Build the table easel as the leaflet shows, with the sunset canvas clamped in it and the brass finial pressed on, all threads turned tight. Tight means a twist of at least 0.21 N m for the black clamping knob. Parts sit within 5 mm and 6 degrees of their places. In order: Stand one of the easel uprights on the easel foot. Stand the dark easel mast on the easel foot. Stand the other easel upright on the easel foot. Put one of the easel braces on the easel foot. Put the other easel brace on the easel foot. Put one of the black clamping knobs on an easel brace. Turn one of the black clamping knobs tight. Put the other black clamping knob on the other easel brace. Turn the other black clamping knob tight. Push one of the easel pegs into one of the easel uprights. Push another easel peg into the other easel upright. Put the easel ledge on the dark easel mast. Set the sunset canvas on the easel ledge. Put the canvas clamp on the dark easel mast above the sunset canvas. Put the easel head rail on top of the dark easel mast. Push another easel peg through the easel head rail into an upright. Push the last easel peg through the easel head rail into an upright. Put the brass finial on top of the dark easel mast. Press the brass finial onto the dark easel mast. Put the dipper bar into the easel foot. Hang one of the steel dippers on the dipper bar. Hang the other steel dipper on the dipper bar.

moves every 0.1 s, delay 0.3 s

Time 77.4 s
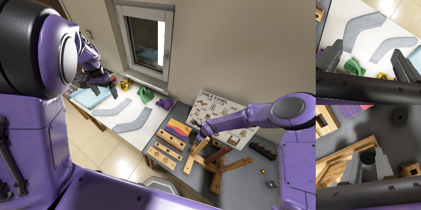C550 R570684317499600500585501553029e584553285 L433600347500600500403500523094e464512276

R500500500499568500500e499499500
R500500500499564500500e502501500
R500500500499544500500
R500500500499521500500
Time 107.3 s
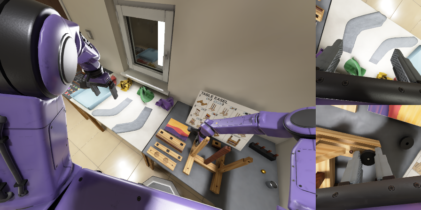C550 R570685317499600500528500596027e600562279 L433600347500600500403500523094e464512276

R500499499499530500500
R500499499499530500500e498499501
R500499499499530500500
R500499499499530500500
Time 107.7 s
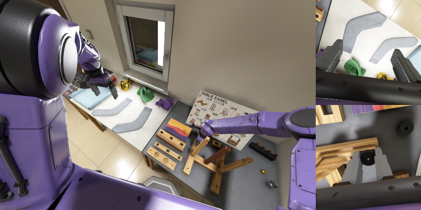C550 R570685317500600500558500581027e599561279 L433600347500600500403500523094e464512276

R500499499499530501500e497497501
R500499499499530501500
R500499499499530500500
R500499499499530500500
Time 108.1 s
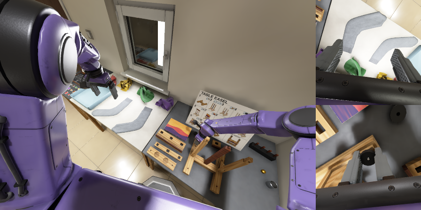C550 R570685317499600500587500549027e598560280 L433600347500600500403500523094e464512276

R500499499499530500500
R500499499499530500500
R500499499499530500500
R500499499500528501500
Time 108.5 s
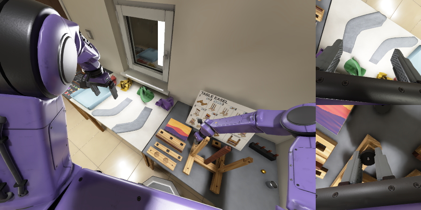C550 R570685317500600500599500517027e597560280 L433600347500600500403500523094e464512276

R500499499500519501500
hold
R500500500500499500500
hold
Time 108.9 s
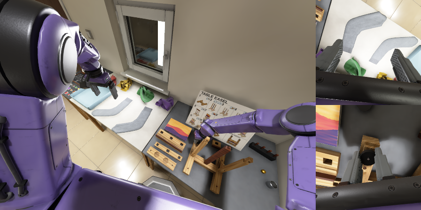C550 R570685317499600500599501483027e596559280 L433600347500600500403500523094e464512276

hold
hold
hold
R500500499500506500500
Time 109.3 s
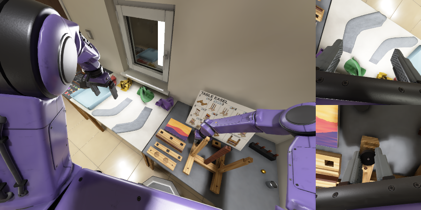C550 R570685317499600500599501483027e596559281 L433600347500600500403500523094e464512276

R500500499500513500500
R500500499500518500500
R500500500500518500500
R500500500500513500500
hold
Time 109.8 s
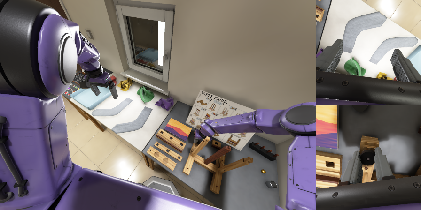C550 R570685317499600500597501475027e596559281 L433600347500600500403500523094e464512276

hold
hold
R500500500500501500525
hold
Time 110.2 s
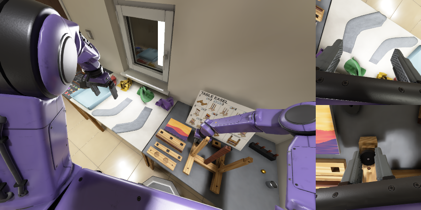C550 R570685317500600501592501462027e596559281 L433600347500600500403500523094e464512276

hold
hold
R500493500
R500480499
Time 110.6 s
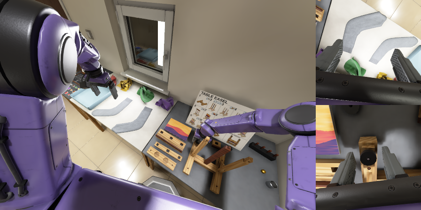C550 R570685317499600501592501461052e596559281 L433600347500600500403500523094e464512276

R502471507500494500500
R504469519500483500500
R507477533500473500500
R509490541499466500500
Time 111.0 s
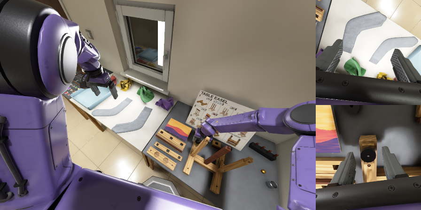C550 R570680318500600501593501463052e597555279 L433600347500600500403500523094e464512276

R510502542499465499500
R508510537500468499500
R506515527501476500500
R503519514501486500500
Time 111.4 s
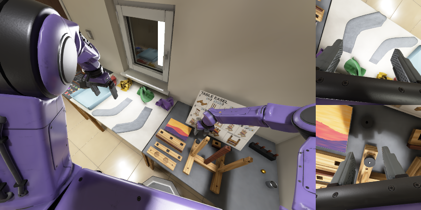C550 R573674331500600500600500501052e599559279 L433600347500600500403500523094e464512276

R501517506
R500510501
hold
R500500500500500500500
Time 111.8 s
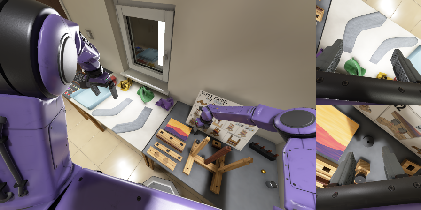C550 R574680338500600500597500523052e597567282 L433600347500600500403500523094e464512276

hold
hold
hold
R500511500
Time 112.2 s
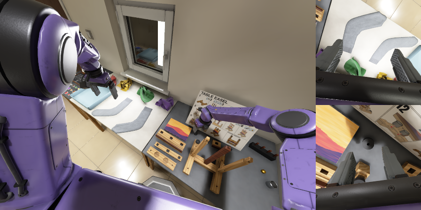C550 R574681338500600500597500523052e597568282 L433600347500600500403500523094e464512276

R500523500e494515504
R500533500500499500500e491523506
R500534501
R500530501
R500523500
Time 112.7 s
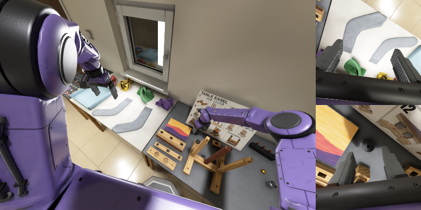C550 R574688339500600500597500523052e595573284 L433600347500600500403500523094e464512276

R500513500
hold
hold
hold
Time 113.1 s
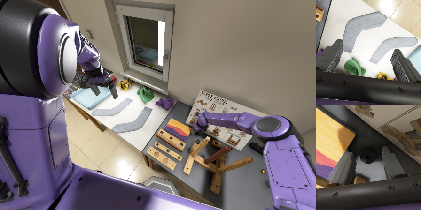C550 R574697339500600500597500524052e592581285 L433600347500600500403500523094e464512276

R500500500500500500460
R500500500500500500460
R500500499500500500460
R500500499500500500490
R500493500500500500490
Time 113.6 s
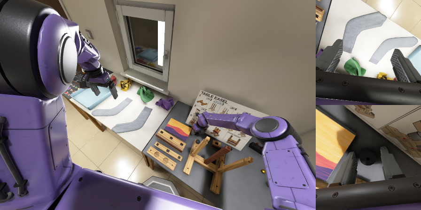C550 R574697339500600500597500524029e592581285 L433600347500600500403500523094e464512276

R500481500500500500490
R504469494500493500500
R512462482500482500500
R521466470500470500500
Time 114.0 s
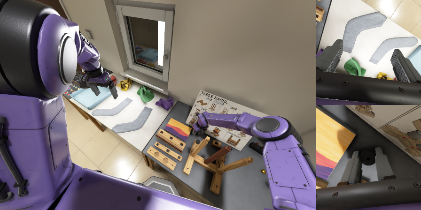C550 R574695339500600500597500524029e593578284 L433600347500600500403500523094e464512276

R528475462500462500500
R531484457499457499500e530474473
R532488456499455499500e528477471
R531489456499454499500e527480469
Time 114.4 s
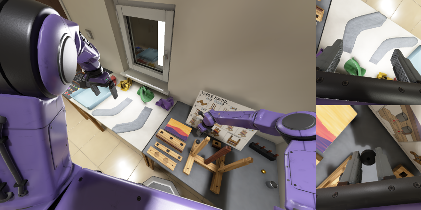C550 R581683330500600501585499553029e603565278 L433600347500600500403500523094e464512276

R531489456499455500500e527482465
R531489457499455500500
R532489457499456499500
R529492460499458499500
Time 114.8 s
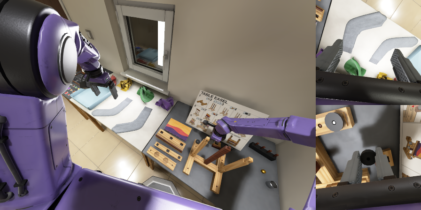C550 R592678314501600501542499591029e614557266 L433600347500600500403500523094e464512276

R526496464499463499500
R519505473499473500500
R511514485499485500500
R505516494500494500500
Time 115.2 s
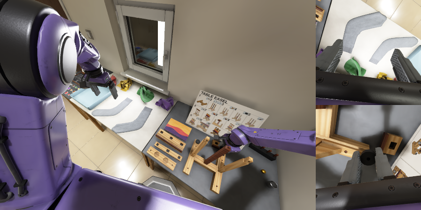C550 R603675299501600501489499599029e621552252 L433600347500600500403500523094e463512276

R501510499500498499500
hold
hold
hold
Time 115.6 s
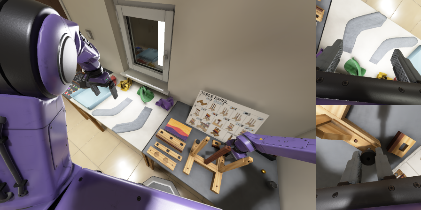C550 R606680295500600501476499597029e623555251 L433600347500600500403500523094e464512276

R500500500
hold
hold
hold
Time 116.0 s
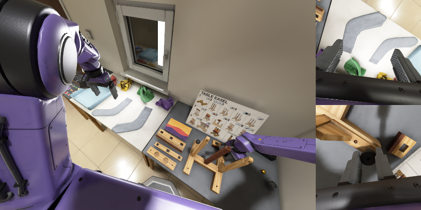C550 R606680295501600501476499597029e623555252 L433600347500600500403500523094e464512276

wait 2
R500501500500500501500
R500502501499500501500
R500503501499500501500
R500503500
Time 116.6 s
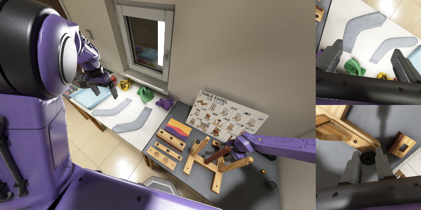C550 R606680295501600501476499597029e623555251 L433600347500600500403500523094e464512276

R500504500
R500505500
R500506500
R500507500
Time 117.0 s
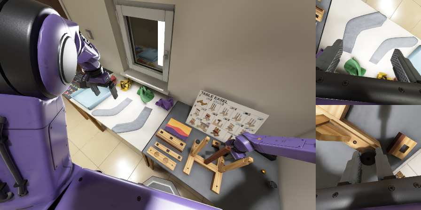C550 R606681295500600500476500597029e623556252 L433600347500600500403500523094e464512276

R500507500
R500506500
hold
R500500500
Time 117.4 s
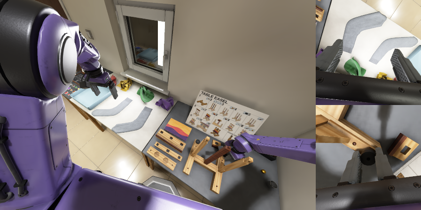C550 R606683295500600500476500597029e623558253 L433600347500600500403500523094e464512276

hold
hold
hold
hold
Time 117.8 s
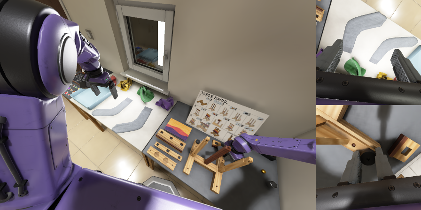C550 R606684295500600500476500597029e623558254 L433600347500600500403500523094e464512276

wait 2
R500500500500524500500
R500500500500549500500
R500500500500565500500
R500500500500568500500
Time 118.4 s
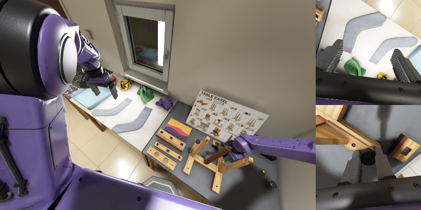C550 R606684295500600500477500597029e623558253 L433600347500600500403500523094e464512276

R500500500500568500500
R500500499500568500500e502502497
R500500499500568500500
R499500499500569500500
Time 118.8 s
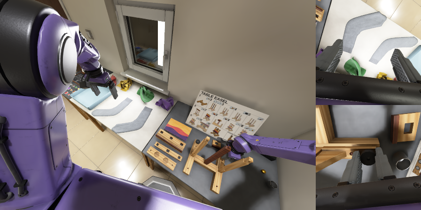C550 R606684295500600500554500584029e624560251 L433600347500600500403500523094e464512276

R499500499500569500500
R499500499500568500500
R499500499500568501500
R499500499500568501500e503504495
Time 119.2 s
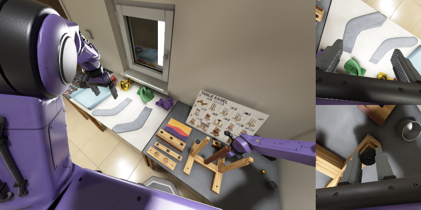C550 R606684295500600500599500512029e625561250 L433600347500600500403500523094e464512275

R499500499500569500500
R499500499500569500500
R499500499500569501500
R499500499500568501500
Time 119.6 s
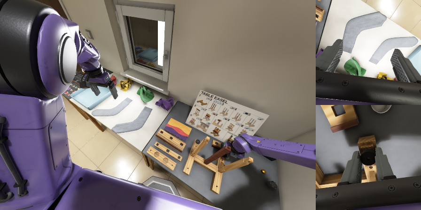C550 R606684295500600500573500431029e626562248 L433600347500600500403500523094e464512276

R499500500500568501500
R499500500500568501500
R499500500500569500500
R499500500500565500500
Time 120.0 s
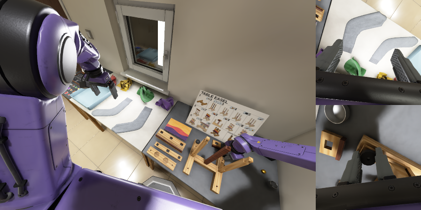C550 R606684295500600500483500402029e628565245 L433600347500600500403500523094e464512276

R499500500500544500500
R499500500500521500500
hold
hold
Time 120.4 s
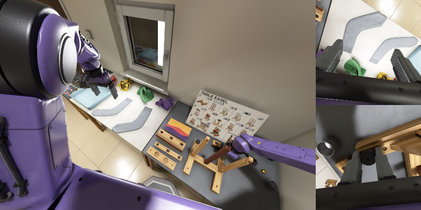C550 R606684295500600500421500439029e629568242 L433600347500600500403500523094e464512276

hold
R499500500500475500510
R498500500500450500500
R498500500500433500500
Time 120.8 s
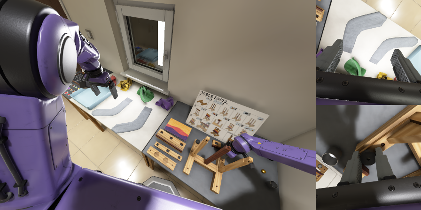C550 R606684295500600500415500447029e629569242 L433600347500600500403500523094e464512276

R499500501500430500500
R500500500500430500500e495491510
R501500500500431501500
R501499500500431500500
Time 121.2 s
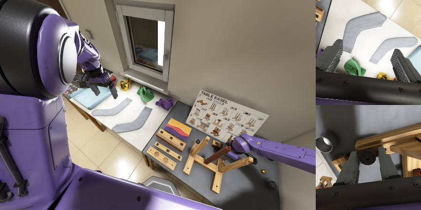C550 R606684295500600500461500408039e629566244 L433600347500600500403500523094e464512276

R500500499500431500500
R499500500501430500500
R500500500500431500500
R500500500500431500500
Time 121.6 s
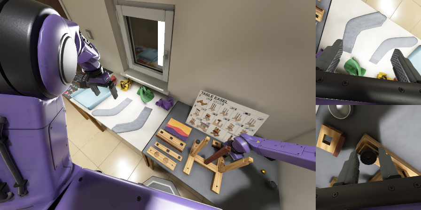C550 R606684295500600500547500412039e627564248 L433600347500600500403500523094e464512276

R500500500500431500500
R500500500500430500500e495493507
R500499500500430500500
R500499500500431500500
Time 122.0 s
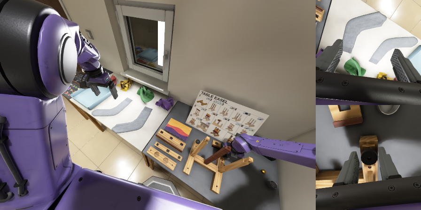C550 R606684295500600500600500492039e625562250 L433600347500600500403500523094e464512276

R500500500500431500500
R500500500500431500500
R500500500500430500500
R500500500500430501500
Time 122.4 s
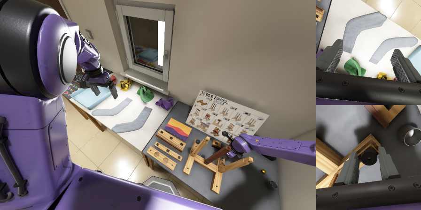C550 R606684295500600500569500573039e624559252 L433600347500600500403500523094e464512276

R500500500500431500500
R500500500500431500500
R500500500500434500500e497496504
R500500500500455500500
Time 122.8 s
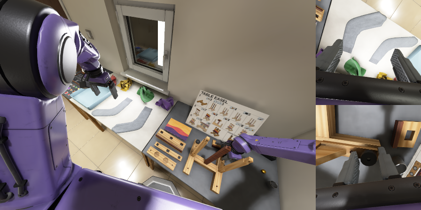C550 R606684295500600500497500600039e623559253 L433600347500600500403500523094e464512276

R500499500500479500500
hold
hold
hold
